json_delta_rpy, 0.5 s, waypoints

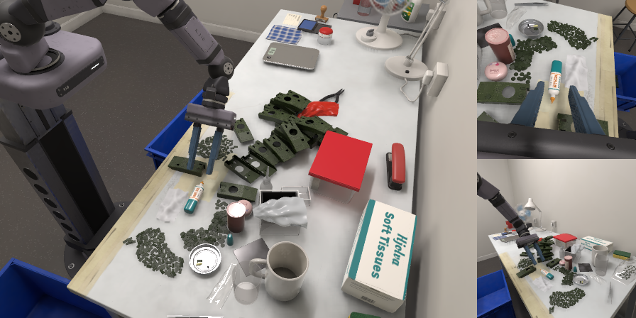R 528 -12 820, 6 -70 -71, -100 -9 1, 44. Camera 854 -539 1503, -26 64 -73, 93 38 0

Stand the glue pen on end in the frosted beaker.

{"arm": {"position": {"x": 2.9, "y": -6.3, "z": -50.7}, "rotation": {"roll": 0.2, "pitch": -0.5, "yaw": -0.5}}}
